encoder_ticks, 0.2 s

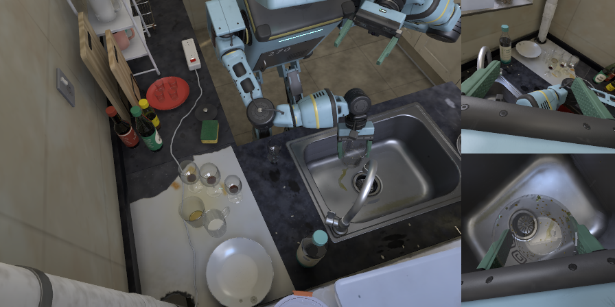R joints 101 0 -76 83 -138 96 98, 571 60 845, 44 -4 -89, -37 -92 -14, 82. L joints 123 35 -47 122 -101 70 36, 458 21 1238, 52 -77 -37, -83 -56 1, 110. Torso joints 361. Camera 976 -441 1814, -50 7 -86, 29 95 -8
3195,2050,1179,2989,479,3141,3162,82,3449,2445,1517,3436,895,2839,2461,110,361

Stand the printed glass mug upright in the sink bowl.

3171,2032,1121,2926,427,3103,3152,72,3448,2445,1517,3437,895,2839,2461,110,361
